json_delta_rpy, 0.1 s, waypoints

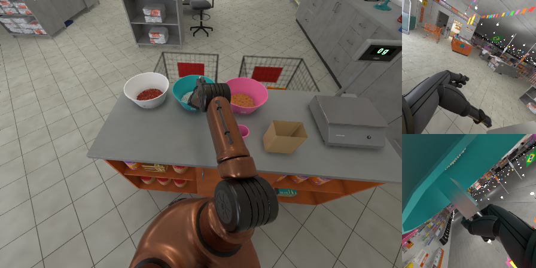R 622 -592 178, 2 -100 -6, 100 3 -3, 0, tips 28 53 93, 18 35 53, 5 33 53, -9 31 49. L 499 396 347, 73 -63 -28, -64 -77 8, 81, tips 13 10 103, 18 -89 104, 3 -89 105, -11 -90 102. Camera 36 -46 770, 44 -37 -82, -64 -77 0

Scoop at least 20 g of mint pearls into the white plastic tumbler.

{"right": {"position": {"x": 14.7, "y": 19.9, "z": -21.3}, "rotation": {"roll": -4.9, "pitch": 4.2, "yaw": 1.3}, "thumb": {"thumb_x": -1.6, "thumb_y": 5.3, "thumb_z": -3.1}, "index": {"index_x": 0.3, "index_y": -0.1, "index_z": -3.5}, "middle": {"middle_x": 0.0, "middle_y": 2.1, "middle_z": -0.3}, "ring": {"ring_x": 1.0, "ring_y": 0.7, "ring_z": -0.5}}, "left": {"position": {"x": -0.4, "y": 0.1, "z": 0.4}}}
